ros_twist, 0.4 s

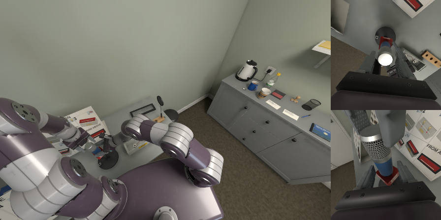R 355 338 205, 0 90 -44, 100 -1 -1, 62. L 356 351 299, 0 -1 -100, 67 -74 1, 57. Base. Camera 15 -16 924, 59 -17 -79, -27 -96 0

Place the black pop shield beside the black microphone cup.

right_twist: {linear: {x: 0.009, y: -0.189, z: 0.076}, angular: {x: -0.06, y: -0.02, z: -0.13}}
right_gripper: {position: 0.062}
left_twist: {linear: {x: 0.032, y: -0.076, z: 0.119}, angular: {x: -0.24, y: 0.00, z: 0.68}}
left_gripper: {position: 0.050}
cmd_vel: {linear: {x: 0.000, y: 0.000}, angular: {z: 0.000}}
